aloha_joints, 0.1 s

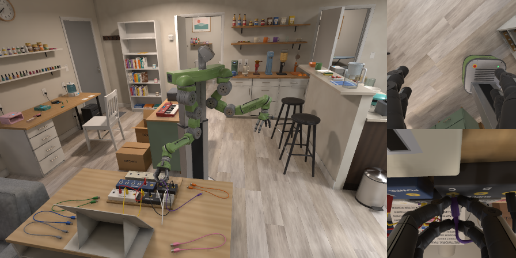R joints 74 -30 22 103 43 -51 -114, 279 -587 857, 54 -65 -53, 77 64 -2, 6, tips 19 -6 146, 18 15 151, -18 6 140, -18 -5 140. L joints 34 -39 94 63 74 -164 130, 362 385 980, 0 0 -100, 0 -100 0, 126, tips 18 74 147, 18 -74 147, -18 -74 147, -18 74 147. Torso joints 731. Base. Camera 1329 -1071 1775, -73 54 -43, 61 79 -4
[0.586, -0.684, 1.646, 1.097, 1.291, -2.857, 2.275, 1.00, 0.018, 0.074, 0.147, 0.018, -0.074, 0.147, -0.018, -0.074, 0.147, -0.018, 0.074, 0.147, 1.296, -0.527, 0.384, 1.800, 0.750, -0.881, -1.981, 0.05, 0.019, -0.006, 0.146, 0.018, 0.015, 0.151, -0.018, 0.006, 0.140, -0.018, -0.005, 0.140, 0.731, 0.000, 0.000, 0.000]

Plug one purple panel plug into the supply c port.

[0.586, -0.685, 1.646, 1.097, 1.291, -2.857, 2.275, 1.00, 0.018, 0.074, 0.147, 0.018, -0.074, 0.147, -0.018, -0.074, 0.147, -0.018, 0.074, 0.147, 1.293, -0.525, 0.382, 1.796, 0.751, -0.876, -1.981, 0.19, 0.019, -0.020, 0.145, 0.018, 0.027, 0.148, -0.018, 0.005, 0.140, -0.018, -0.004, 0.140, 0.731, 0.000, 0.000, 0.000]
